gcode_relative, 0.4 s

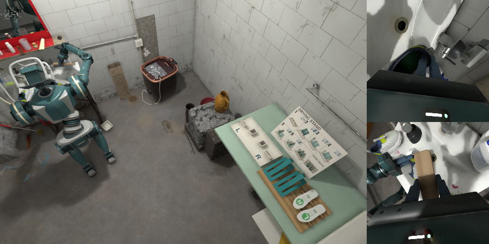R 619 -207 878, 13 58 -81, 72 -61 -32, 39. L 613 -26 763, 79 -35 -50, 55 5 84, 9. Base. Camera -1416 -146 2292, 44 -34 -83, -61 -79 0

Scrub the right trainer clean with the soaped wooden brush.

T1 G91 G1 X0.0 Y0.0 Z0.0 A0.0 B0.0 C0.0 S29.5
T2 G91 G1 X13.5 Y4.6 Z-50.3 A-13.7 B16.7 C-6.5 S0.0
